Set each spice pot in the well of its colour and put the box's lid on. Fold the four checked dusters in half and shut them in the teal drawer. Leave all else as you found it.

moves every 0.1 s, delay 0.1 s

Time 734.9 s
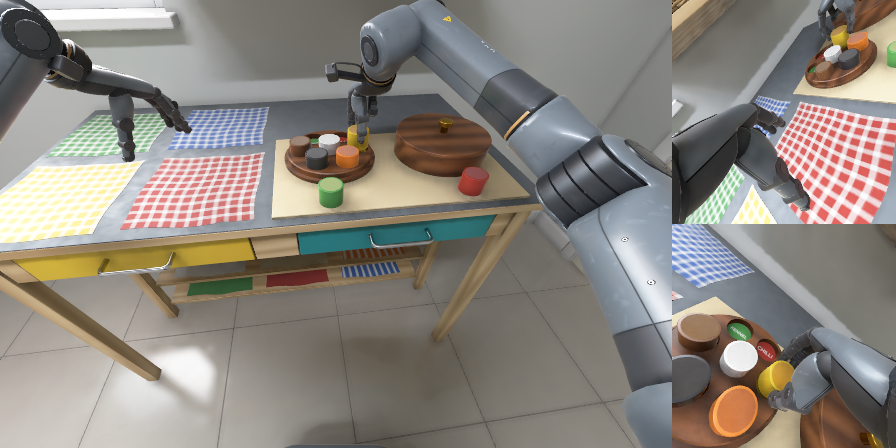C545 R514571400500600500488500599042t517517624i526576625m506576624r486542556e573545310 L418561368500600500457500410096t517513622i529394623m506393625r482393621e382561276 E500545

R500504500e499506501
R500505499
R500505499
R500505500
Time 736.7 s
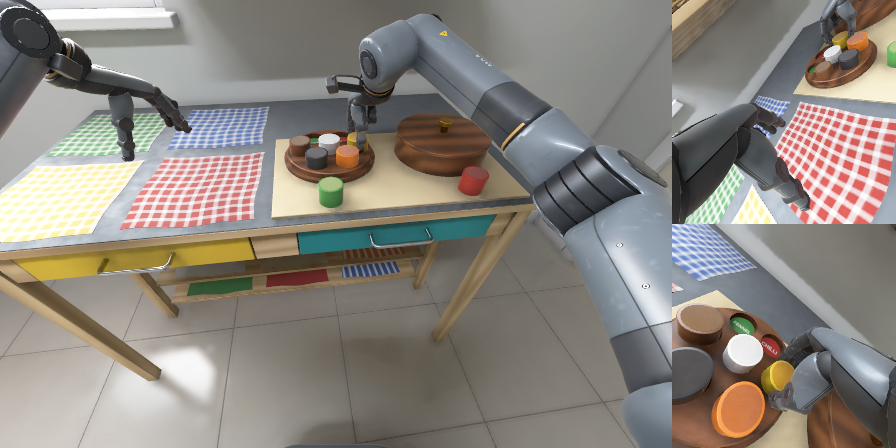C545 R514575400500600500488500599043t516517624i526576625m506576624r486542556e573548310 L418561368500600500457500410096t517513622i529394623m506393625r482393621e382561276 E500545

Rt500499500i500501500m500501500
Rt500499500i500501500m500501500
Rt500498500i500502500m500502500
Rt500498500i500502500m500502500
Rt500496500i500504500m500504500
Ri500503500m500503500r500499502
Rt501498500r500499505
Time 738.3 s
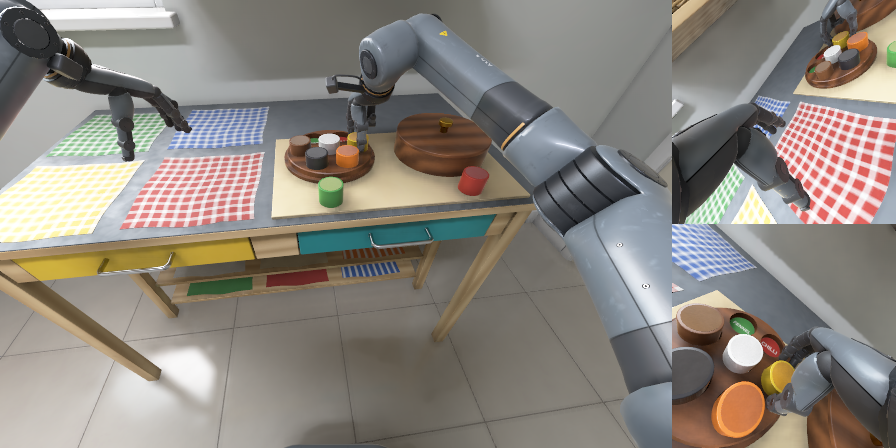C545 R514575400500600500488500599054t517512624i527582625m506582625r487540567e573548310 L418561368500600500457500410096t517513622i529394623m506393625r482393621e382561276 E500545

R506475496500502500500
R514478492500505500500
R525487487500510500500
R533497482500514500500
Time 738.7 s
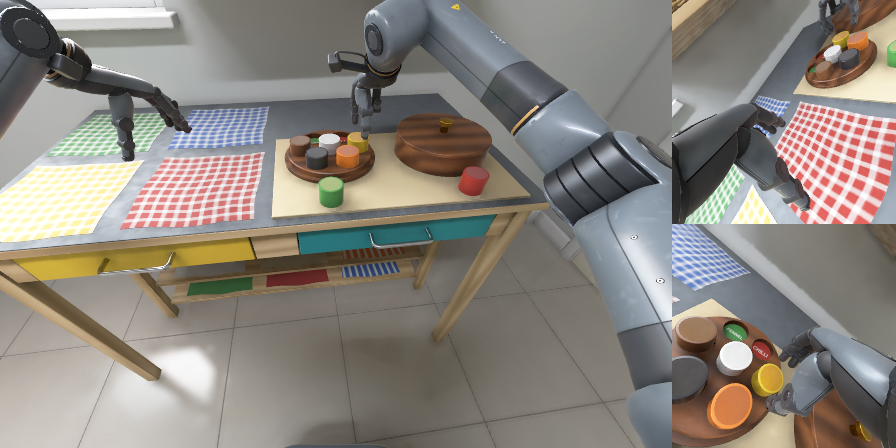C545 R516566398500600500492500600055t517511624i527583625m506583625r487540567e575543309 L418561368500600500457500410096t517513622i529394623m506393625r482393621e383561276 E500545

R536501480499515500500
R537501480499516500500
R538501479499516500500
R538502479499516500500e526502485
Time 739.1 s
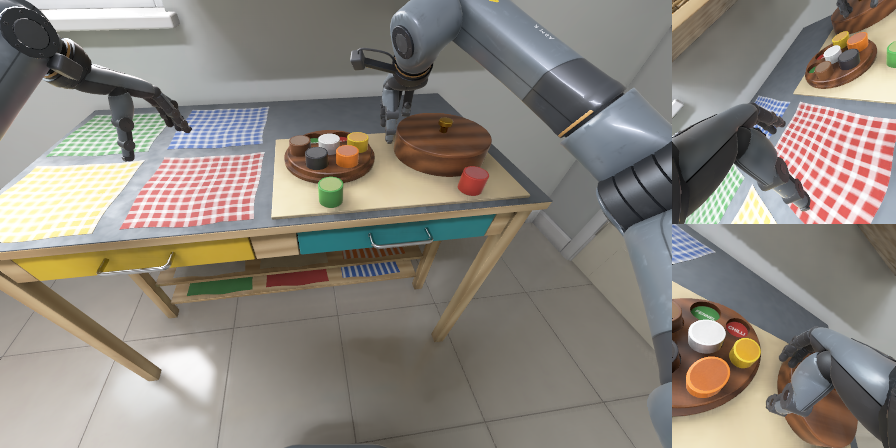C545 R531565390500600500514500599055t517511624i527583625m506583625r487540567e588543304 L418561368500600500457500410096t517513622i529394623m506393625r482393621e382561276 E500545

R537502479499516500500
R538501479500516499500
R537501479500515499500
R538501479499515500500
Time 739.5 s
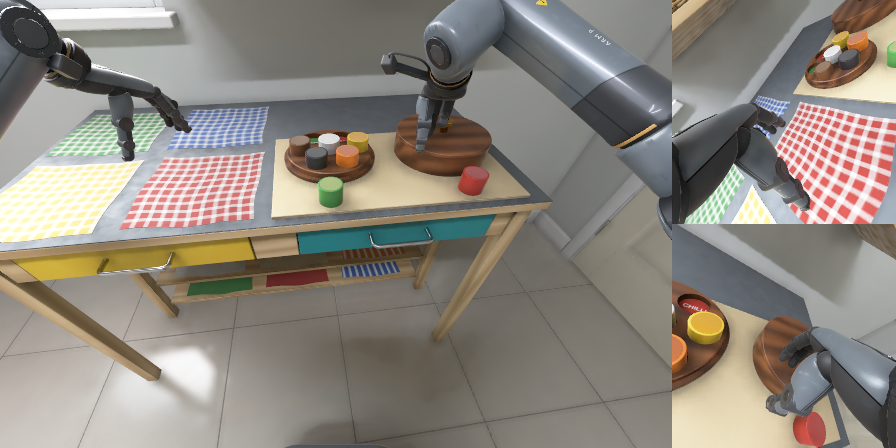C545 R548565380500600501538499593055t517511624i527583625m506583625r487540567e599543296 L418561368500600500457500410096t517513622i529394623m506393625r482393621e382561276 E500545

R538501479499516500500
R536502480499516500500
R533503482499515500500
R527508485499512499500
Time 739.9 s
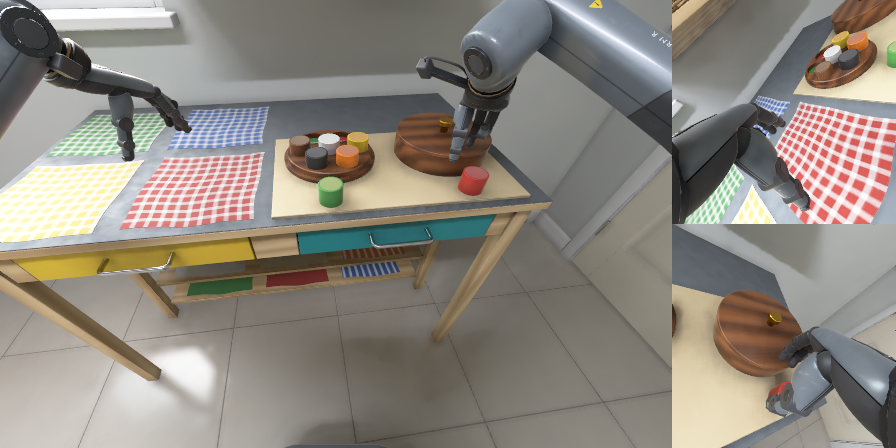C545 R564566371500600500558500581055t517511624i527583625m506583625r487540567e608541287 L418561368500600500457500410096t517513622i529394623m506393625r482393621e382561276 E500545

R517519491499507499500
R508528496
R502525499
R500517499500500500500
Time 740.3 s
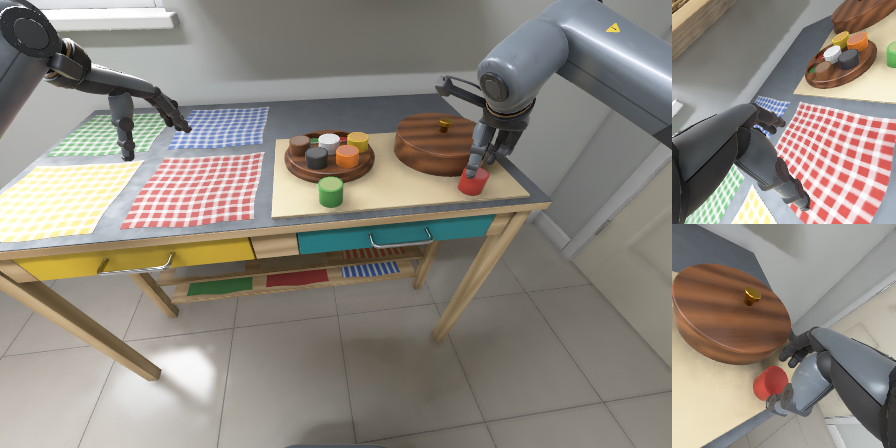C545 R572574367500600500567500574055t517511624i527583625m506583625r487540567e613543282 L418561368500600500457500410096t517513622i529394623m506393625r482393621e382561276 E500545

R500508499
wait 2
Rt500501500i500499500m500499500
Rt500505500i500495500m500495500
hold
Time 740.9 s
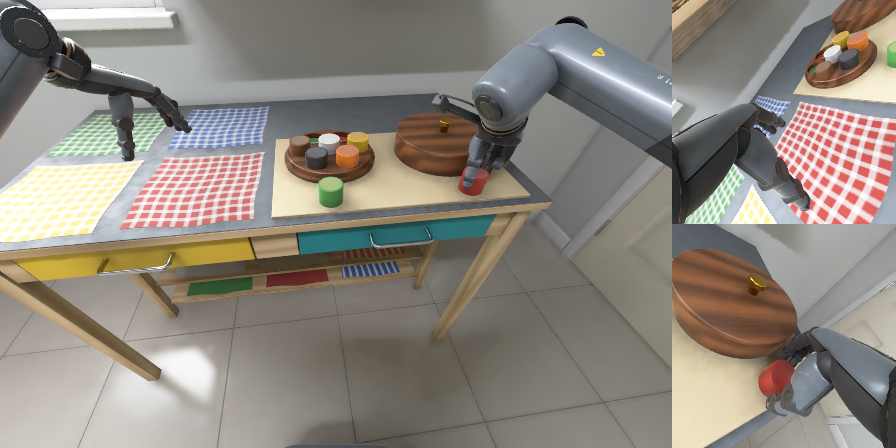C545 R572578367500600500567500574055t517511624i527582625m506583625r487540567e613544281 L418561368500600500457500410096t517513622i529394623m506393625r482393621e382561276 E500545

Rt500505500i500495500m500495500
Rt500504500i500495500m500495500
Rt500504500i500499500m500495500
Rt500499500m500499500
Rt501506499i500497499m500498499r500500499
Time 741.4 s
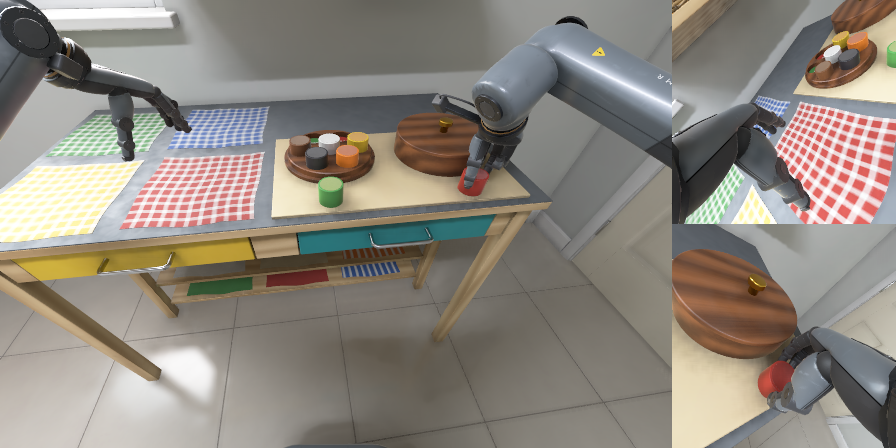C545 R572578367500600500567500574045t517515624i526577625m506576625r487540567e613544281 L418561368500600500457500410096t517513622i529394623m506393625r482393621e382561276 E500545

Rt501512498i499493499m500495498r500500497
Rt501517497i499492499m500493498
Rr500500497
Rt501516497i499491499m500492498r500500497
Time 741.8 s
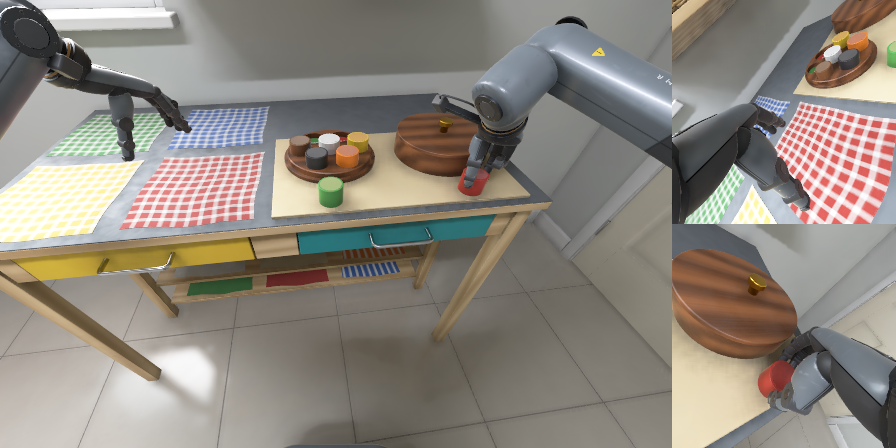C545 R572578367500600500567500574043t517517623i526576625m506576624r487541564e613544281 L418561368500600500457500410096t517513622i529394623m506393625r482393621e382561276 E500545

Rr500500497
Rr500500497
hold
Rr500501497
R500493500
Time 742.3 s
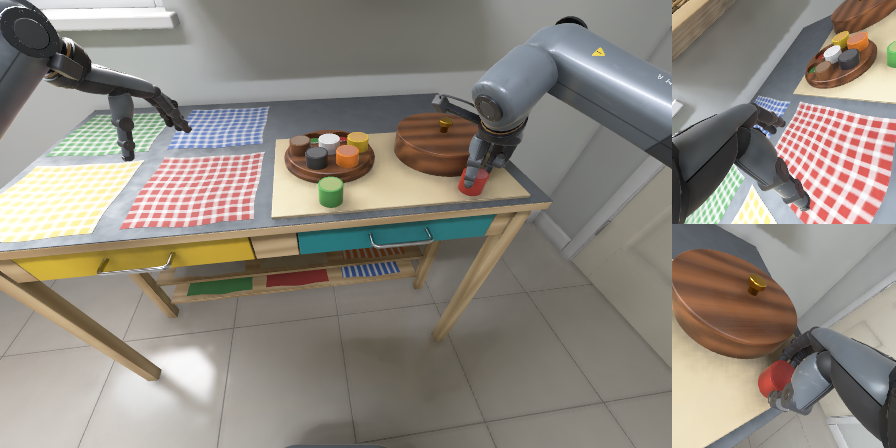C545 R572578367500600500567500574042t517517623i526576625m506576624r487541560e613544281 L418561368500600500457500410096t517513622i529394623m506393625r482393621e382561276 E500545

R500484500
R500474500r500501498
R500468501
R494469504500498500500
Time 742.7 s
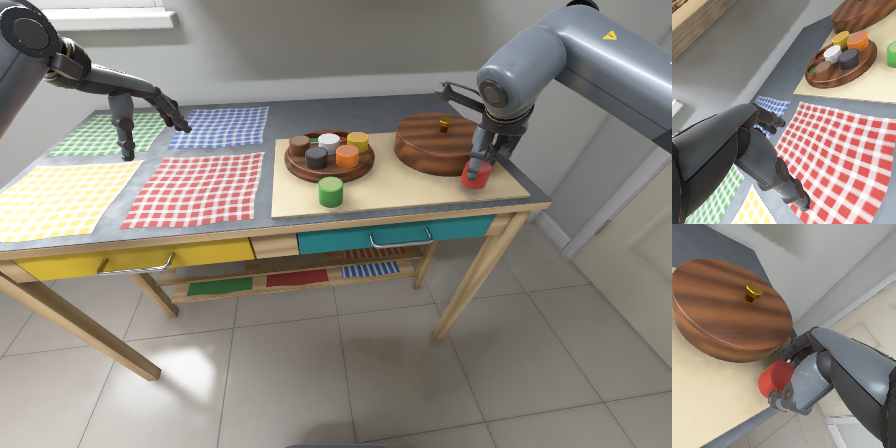C545 R572572367500600500567500574042t517517623i526576625m506576624r487542558e613542282 L418561368500600500457500410096t517513622i529394623m506393625r482393621e382561276 E500545

R486474509500495500500
R478484515500492500500
R472494519500490500500
R468500521500489500500e481506520
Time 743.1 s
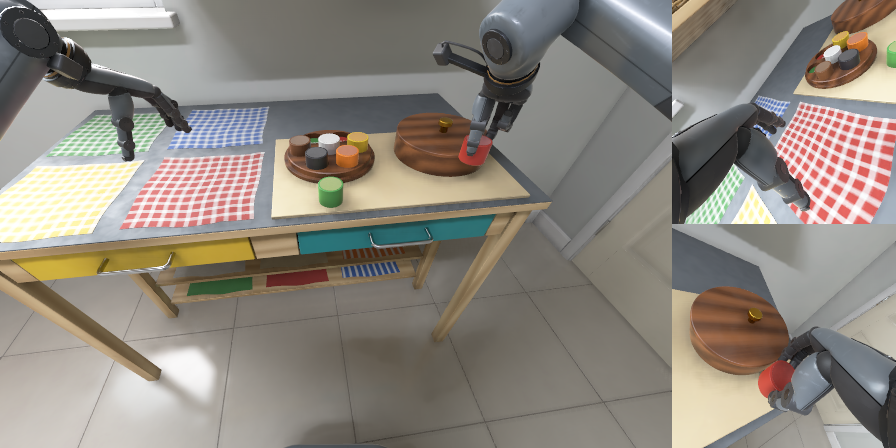C545 R567561370500600500562500578042t517517623i526576625m506576624r486542556e608539287 L418561368500600500457500410096t517513622i529394623m506393625r482393621e382561276 E500545

R468500522500489500500
R468499522501489500500
R467499521501488500500
R468500521501488500500
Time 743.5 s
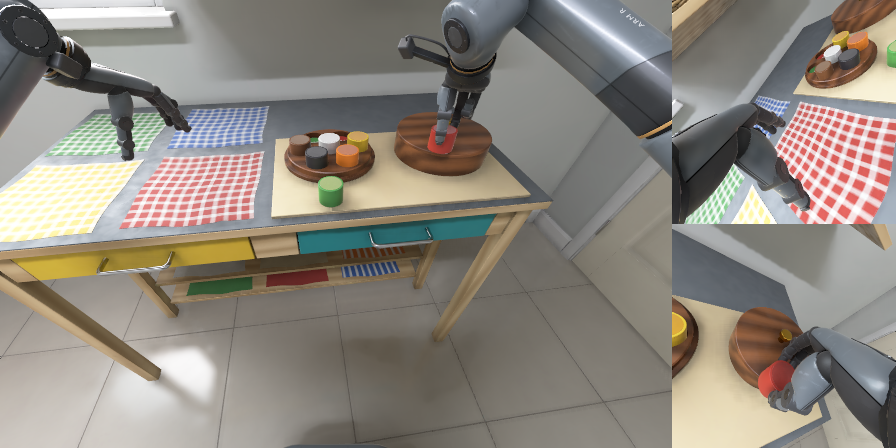C545 R553561380500600499548501588042t517517623i526576625m506576624r486542556e599540296 L418560368500600500457500410096t517513622i529394623m506393625r482393621e382561276 E500545

R468500522501488501500
R468500522501488501500
R468500521501489500500
R468500521500489500500
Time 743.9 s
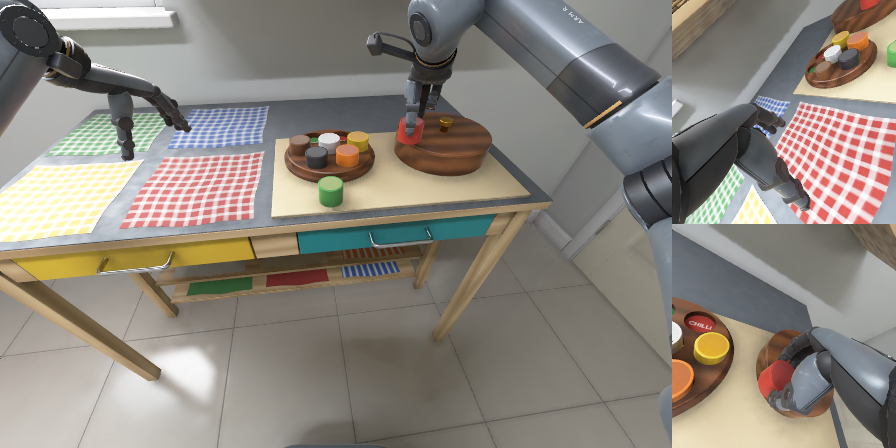C545 R538561390500600499531501595042t517517623i526576625m506576624r486542556e588540303 L418560368500600500457500410096t517513622i529394623m506393625r482393621e382561276 E500545

R467500521500488500500
R468500522501488500500
R468500522501489501500
R468499522501489501500
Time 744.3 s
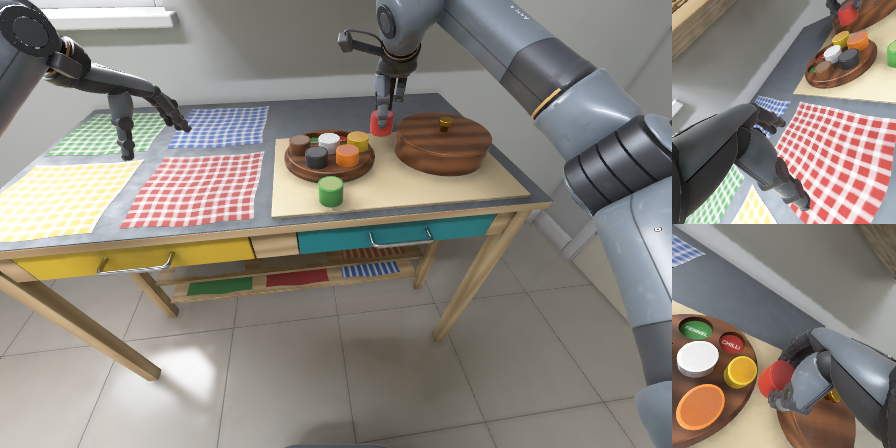C545 R524561399501600499514501599042t517517623i526576625m506576624r486542556e574539309 L418560368500600500457500410096t517513622i529394623m506393625r482393621e382561276 E500545

R468499522501488501500
R469499521501488500500
R472499519501489500500
R478505515501492501500
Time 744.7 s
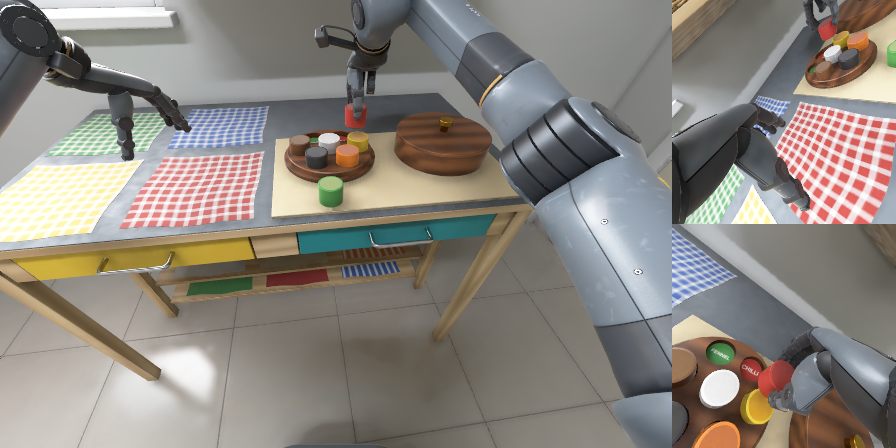C545 R511561409500600498497502600042t517517623i526576625m506576624r486542556e556535311 L418560368500600500457500410096t517513622i529394623m506393625r482393621e382561276 E500545

R486516509501495501500
R494521506
R499520504501500500500
R499513501
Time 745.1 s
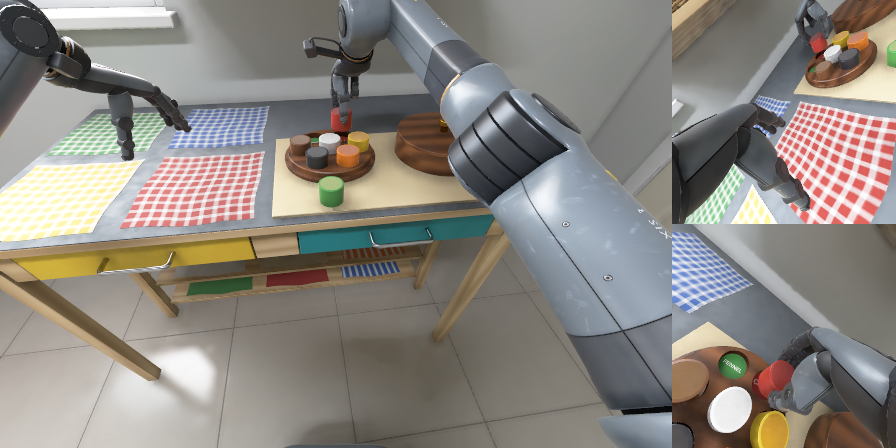C545 R504567413500600499488501599042t517517623i526576625m506576624r486542556e543534310 L418560368500600500457500410096t517513622i529394623m506393625r482393621e383561276 E500545

R500506499
hold
hold
hold
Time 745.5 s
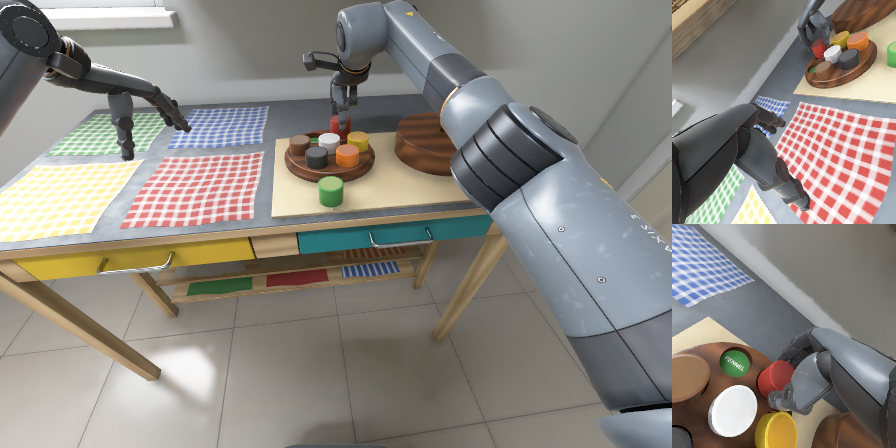C545 R504570413500600500488500599042t517517623i526576625m506576624r486542556e545537311 L418560368500600500457500410096t517513622i529394623m506393625r482393621e382561276 E500545

R500500500
R499502500
R499504500
R500505500
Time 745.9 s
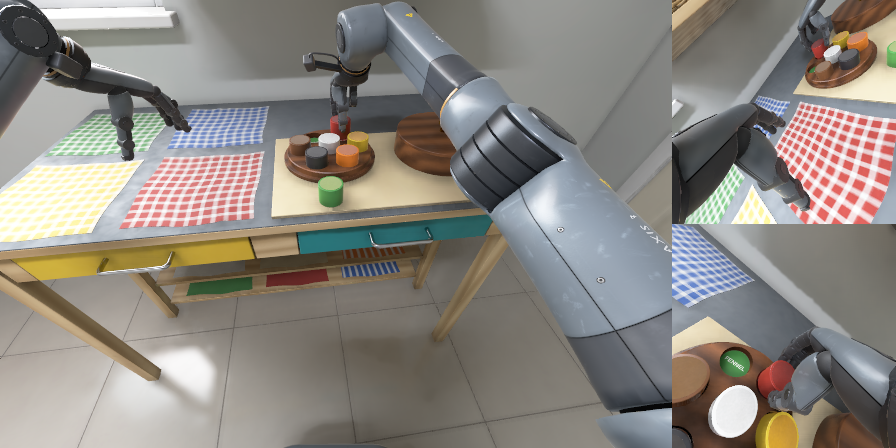C545 R503571414500600500488500599042t517517623i526576625m506576624r486542556e545537311 L418560368500600500457500410096t517513622i529394623m506393625r482393621e382561276 E500545

R500505500
R500505500
R500504499
R500504499
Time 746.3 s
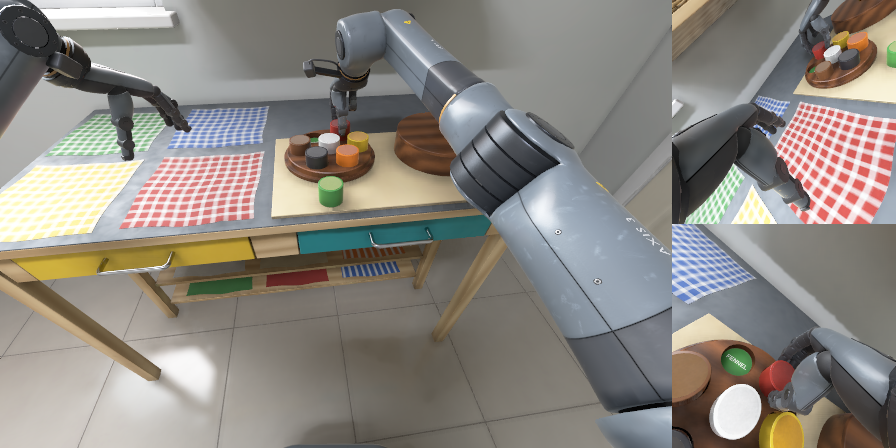C545 R503574414500600500488500599042t517517623i526576625m506576624r486542556e545539311 L418560368500600500457500410096t517513622i529394623m506393625r482393621e382561276 E500545

R500505500
R500505500
R500504500
hold
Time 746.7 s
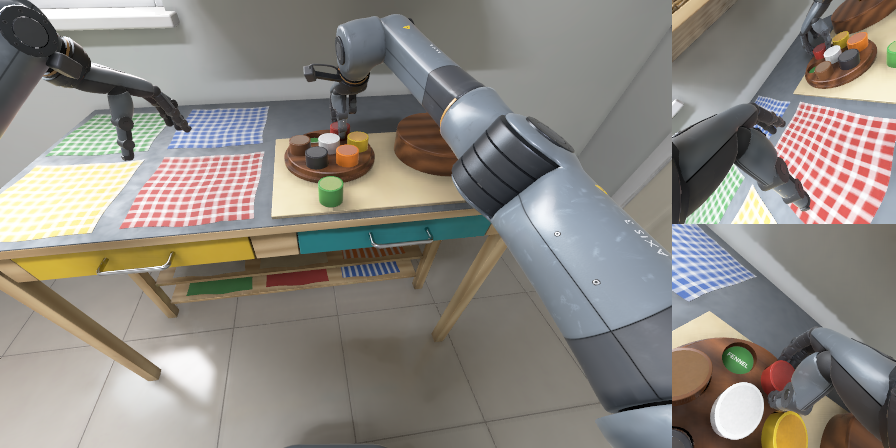C545 R503575414500600500488500599042t517517623i526576625m506576624r486542556e546540312 L418560368500600500457500410096t517513622i529394623m506393625r482393621e382561276 E500545

R500500500
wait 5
Rt501510499i500494499m500495499
Rt500502500i500499500m500499500
Rt500499500i500501500m500501500
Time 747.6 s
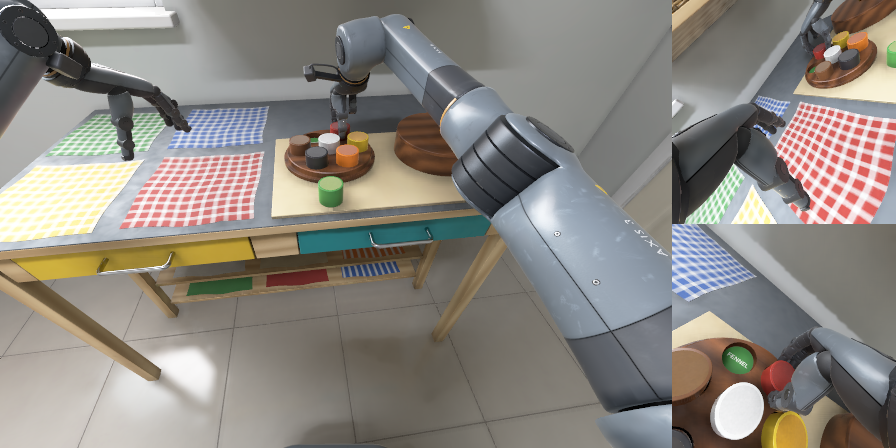C545 R503575414500600500488500599043t517517623i526576625m506576624r486542556e546540312 L418560368500600500457500410096t517513622i529394623m506393625r482393621e382561276 E500545

Rt500499500i500502500m500502500
Rt500498500i500502500m500502500
Rt500498500i500502500m500502500
Rt500497500i500503500m500503500
Rr500499502
Rm500502500r500499505
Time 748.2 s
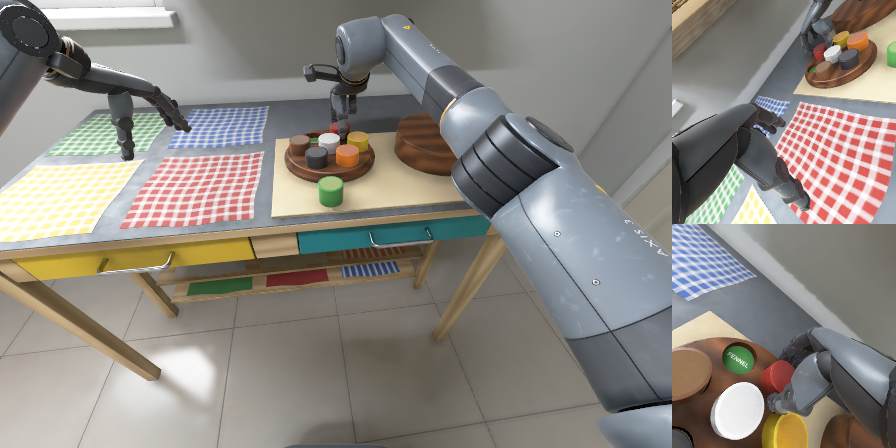C545 R503575414500600500488500599051t516513623i527580625m506580624r486542556e546540311 L418560368500600500457500410096t517513622i529394623m506393625r482393621e382561276 E500545

Rr500500506
Rr500499506
Rr500499505
Rr500499504
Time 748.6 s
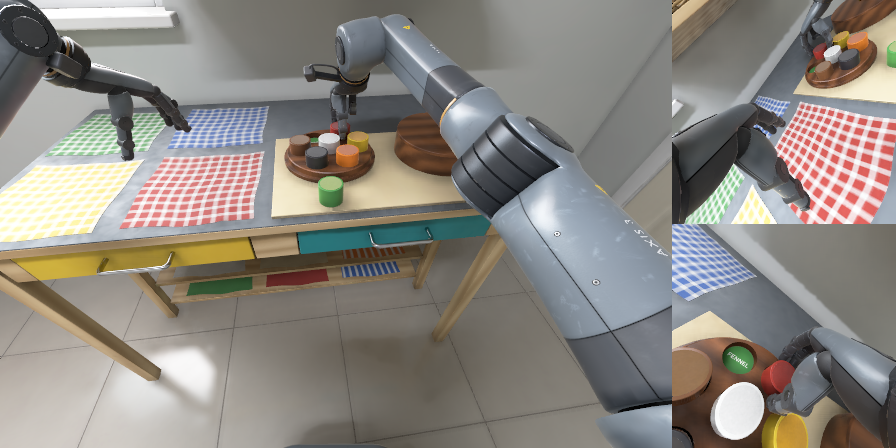C545 R503575414500600500488500599053t516512623i527581625m506581624r487541563e546540311 L418560368500600500457500410096t517513622i529394623m506393625r482393621e382561276 E500545

hold
hold
R500489500t501497500i500503500m500503500
R500479498
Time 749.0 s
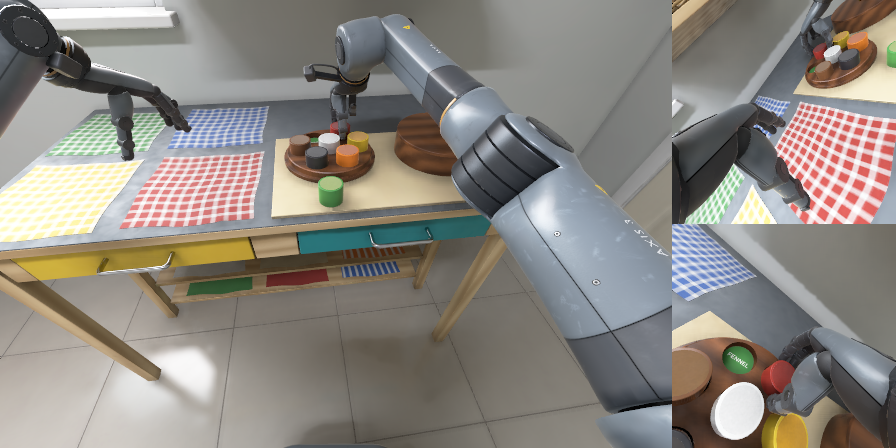C545 R503575414500600499488501599053t516512623i527581625m506581624r487540566e546540311 L418560368500600500457500410096t517513622i529394623m506393625r482393621e382561276 E500545

R499475489t500498500
R499477480
R498488470
R497497461
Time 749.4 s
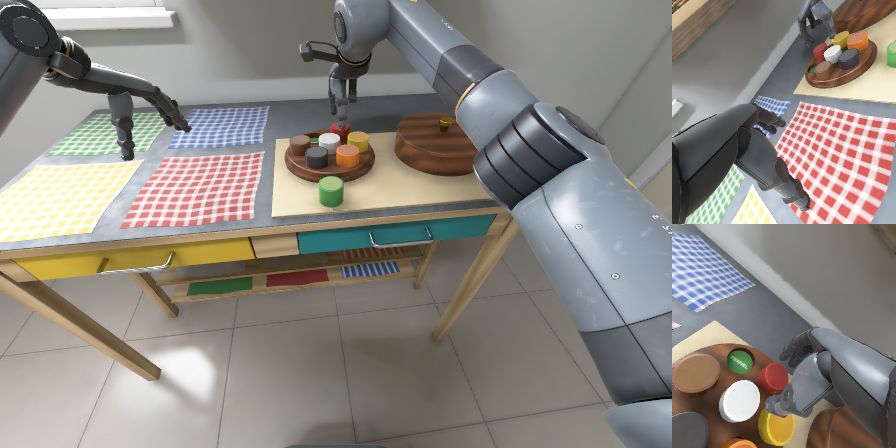C545 R503565408500600500488500599058t517509623i527584625m506584624r487540566e552537312 L418560368500600500457500410096t517513622i529394623m506393625r482393621e382561276 E500545

R496502456
R496503454
R496502454
R496502454499500500500e523507495
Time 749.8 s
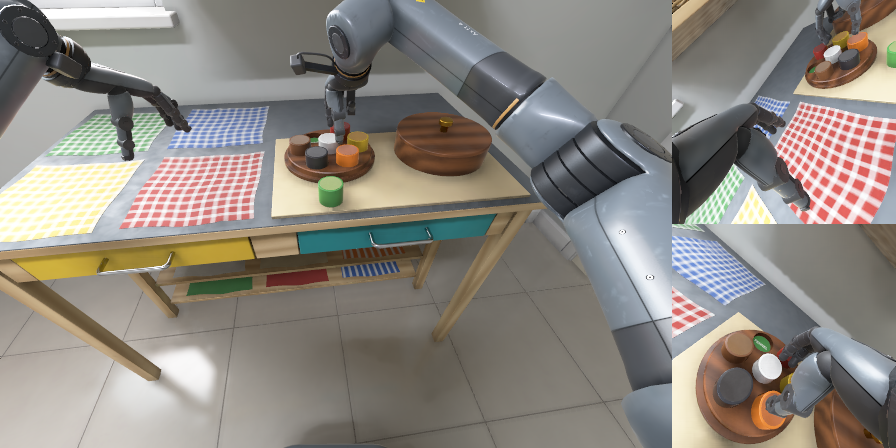C545 R501565389500600501488499599058t517509623i527584625m506584624r487540566e569541310 L418560368500600500457500410096t517513622i529394623m506393625r482393621e382561276 E500545

R496502455
R496502456
R495503455499500500500
R495504457
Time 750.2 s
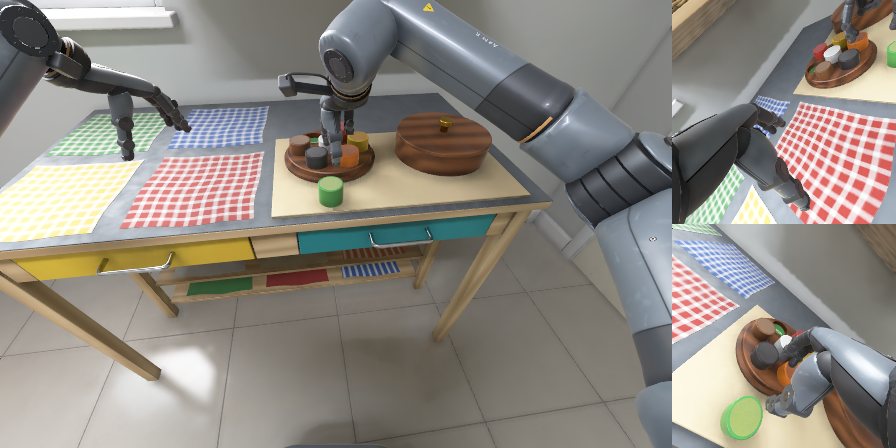C545 R499566370500600501488499599058t517509623i527584625m506584624r487540566e579543307 L418560368500600500457500410096t517513622i529394623m506393625r482393621e382561276 E500545

R497514468
R499525482
R499527493
R499521498
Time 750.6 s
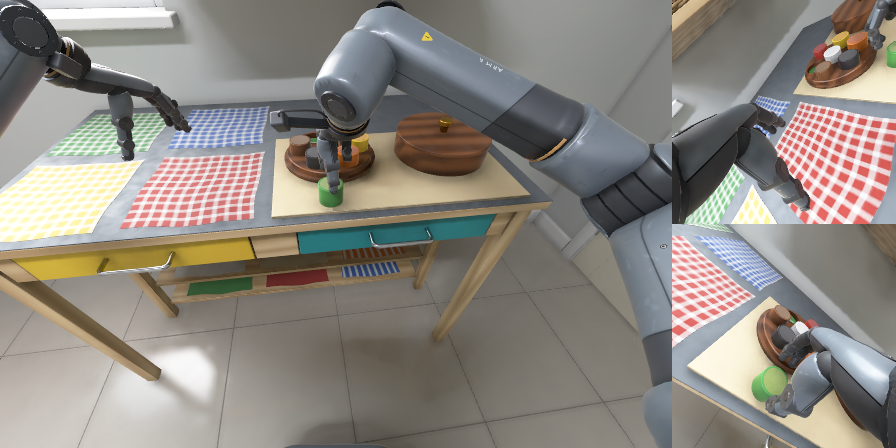C545 R498574358500600501488499599058t517509623i527584625m506584624r487540566e584545306 L418560368500600500457500410096t517513622i529394623m506393625r482393621e382561276 E500545

R499511499
R500504499
hold
hold
Rt500506500i500495500m500495500
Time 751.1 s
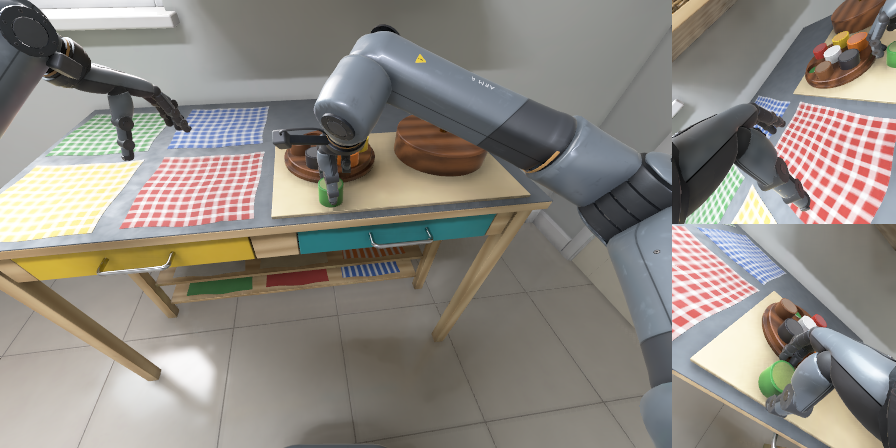C545 R498578358500600500488500599058t517509623i527584625m506584624r487540566e584547305 L418560368500600500457500410096t517513622i529394623m506393625r482393621e382561276 E500545

R500500500
Ri500495500m500495500
Rt500504500i500495500m500495500
Rt500504500i500495500m500495500
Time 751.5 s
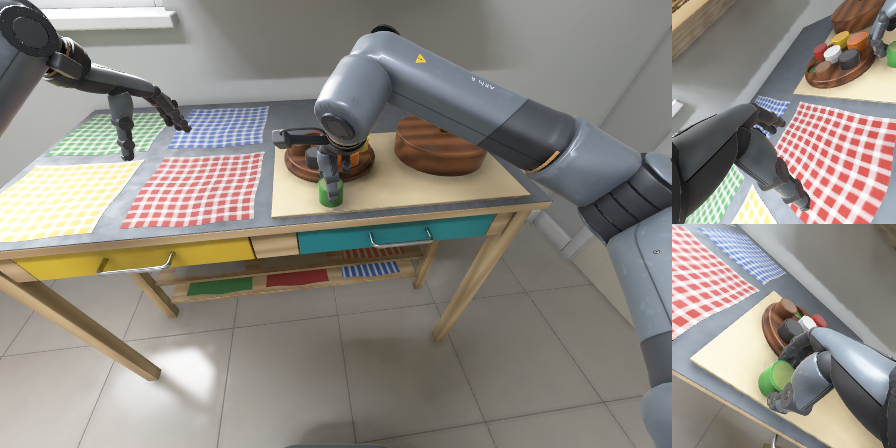C545 R498578358500600500488500599047t517515623i526579625m506579624r487540566e584547305 L418560368500600500457500410096t517513622i529394623m506393625r482393621e382561276 E500545

Rt500499500i500499500m500495500
Rt501505500i500499500m500499500
Rt501511499i500496500m500497499r500500497
Rt501517497i499493499m500495498
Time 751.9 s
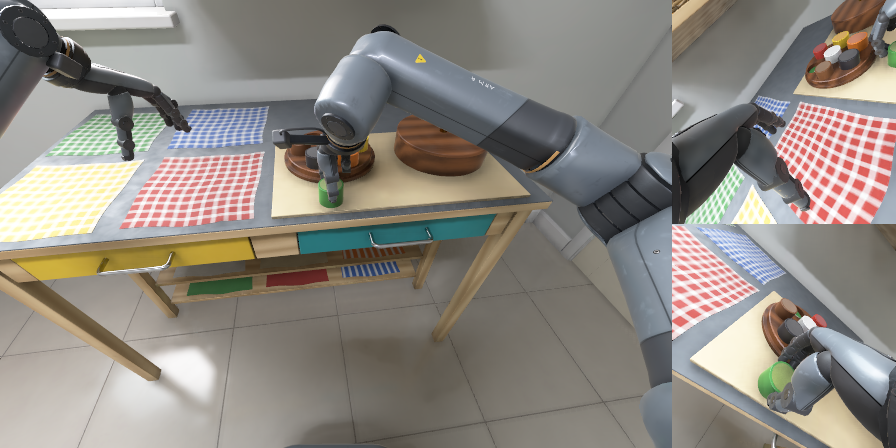C545 R498578358500600500488500599045t517515624i526577625m506576625r487540566e584547305 L418560368500600500457500410096t517513622i529394623m506393625r482393621e382561276 E500545

Rm500494498r500500497
Rt501516497i499490498m500491498r500500497
Rr500500497
Rr500500497
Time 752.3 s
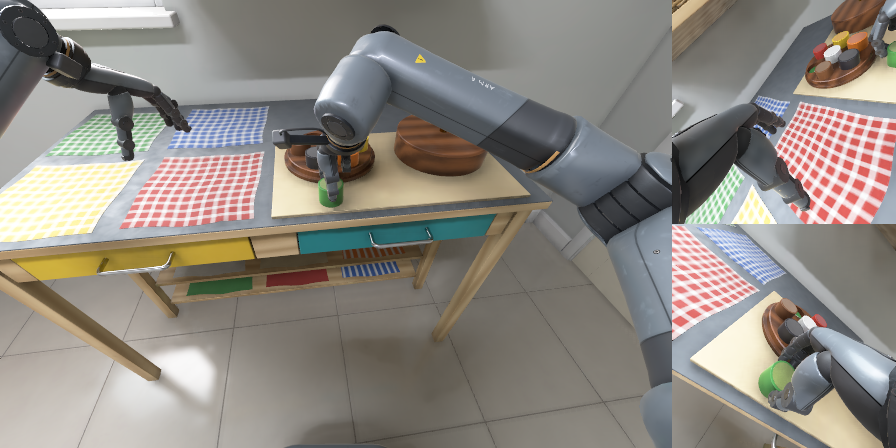C545 R498578358500600500488500599043t516517623i526576625m506577624r487541562e584548305 L418560368500600500457500410096t517513622i529394623m506393625r482393621e382561276 E500545

Rr500500497
hold
R500498500r500501498 L500498500
R500492500e500496500 L500492500e500492500
